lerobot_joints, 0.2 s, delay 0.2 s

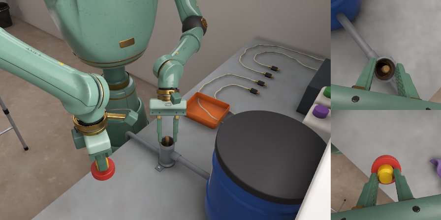R joints 91 43 -117 84 -109 74 -56, 493 -288 203, 0 -1 -100, 97 -23 0, 29. L joints 37 6 -65 81 39 -73 -132, 469 -63 120, 43 -32 -84, -59 -81 1, 36. Torso joints 463. Base. Camera 897 -400 714, -60 46 -66, 60 80 1
{"right_j1.pos": 91.0, "right_j2.pos": 42.7, "right_j3.pos": -116.6, "right_j4.pos": 84.4, "right_j5.pos": -109.0, "right_j6.pos": 74.0, "right_j7.pos": -56.1, "right_grip.pos": 26, "left_j1.pos": 36.8, "left_j2.pos": 5.9, "left_j3.pos": -64.7, "left_j4.pos": 80.5, "left_j5.pos": 39.0, "left_j6.pos": -72.7, "left_j7.pos": -131.7, "left_grip.pos": 33, "t1.pos": 462.7, "forward.pos": 0.0, "left.pos": 0.0, "turn_left.pos": 0.0}

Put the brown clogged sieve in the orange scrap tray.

{"right_j1.pos": 91.0, "right_j2.pos": 42.7, "right_j3.pos": -116.6, "right_j4.pos": 84.4, "right_j5.pos": -109.0, "right_j6.pos": 74.0, "right_j7.pos": -56.1, "right_grip.pos": 17, "left_j1.pos": 36.9, "left_j2.pos": 5.9, "left_j3.pos": -64.7, "left_j4.pos": 80.4, "left_j5.pos": 39.1, "left_j6.pos": -72.7, "left_j7.pos": -131.8, "left_grip.pos": 0, "t1.pos": 462.7, "forward.pos": 0.0, "left.pos": 0.0, "turn_left.pos": 0.0}
